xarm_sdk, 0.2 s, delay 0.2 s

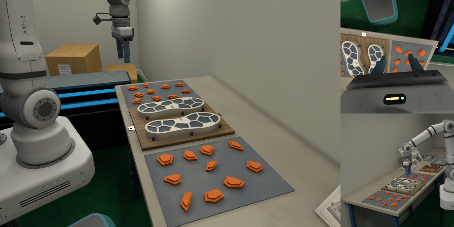R 426 161 206, 0 0 -100, 12 99 0, 63. Base. Camera 28 -656 456, 54 68 -50, 79 -61 2
arm.set_servo_cartesian([425.7, 160.6, 206.2, -179.9, -0.2, 172.9])
arm.set_gripper_position(484)
base.move(0.0, 0.0, 0.0)

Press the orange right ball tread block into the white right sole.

arm.set_servo_cartesian([458.8, 158.6, 106.0, -179.8, -0.1, 162.6])
arm.set_gripper_position(344)
base.move(0.7, 0.0, 0.0)
